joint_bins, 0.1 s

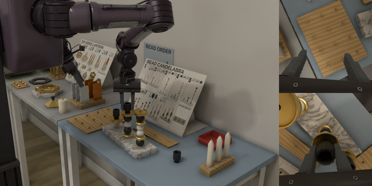R joints 91 26 -117 104 -64 -5 -61, 415 -91 167, 0 0 -100, -74 67 0, 31. L joints 79 84 -111 130 -37 -23 90, 392 247 197, 38 -23 -90, -51 -86 0, 70. Torso joints 919. Base. Camera -393 -1138 709, 60 72 -34, 77 -64 0

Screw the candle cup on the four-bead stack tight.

126 129 132 128 125 126 169 50 128 128 128 128 127 128 128 163 127 128 128 128
